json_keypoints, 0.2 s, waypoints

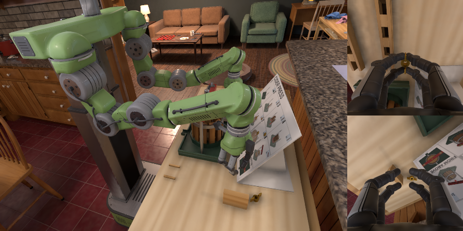R 608 -210 154, 2 1 -100, 54 84 2, 17, tips 18 -17 146, 18 17 147, -18 16 146, -18 -17 146. L 543 295 84, 0 0 -100, 100 2 0, 0, tips 18 7 146, 18 -6 146, -18 -6 146, -18 7 146. Base. Camera 617 -647 668, -35 74 -58, 93 35 -11
{"right": {"points": [606.1, -211.1, 274.0, 598.2, -225.3, 153.6, 618.2, -194.0, 154.4], "thumb": [18.4, -16.7, 146.4], "index": [18.4, 16.5, 146.6], "middle": [-18.4, 16.4, 146.5], "ring": [-18.4, -16.7, 146.3]}, "left": {"points": [542.7, 295.1, 203.9, 552.8, 295.1, 83.9, 532.9, 294.7, 83.8], "thumb": [18.1, 7.2, 145.8], "index": [18.4, -6.5, 145.6], "middle": [-18.4, -6.4, 145.8], "ring": [-18.4, 7.2, 146.0]}, "base": [0.0, 0.0, 0.000]}

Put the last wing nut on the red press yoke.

{"right": {"points": [628.8, -227.6, 262.0, 634.1, -238.5, 141.2, 638.8, -201.9, 143.8], "thumb": [18.4, -16.1, 146.5], "index": [18.4, 16.1, 146.8], "middle": [-18.4, 17.0, 146.8], "ring": [-18.4, -17.0, 146.4]}, "left": {"points": [542.7, 295.0, 203.8, 552.9, 294.9, 83.8, 532.8, 294.5, 83.8], "thumb": [18.1, -13.0, 134.4], "index": [18.4, 20.6, 128.4], "middle": [-18.4, 22.5, 127.9], "ring": [-18.4, -22.7, 127.0]}, "base": [0.1, 0.0, 0.000]}
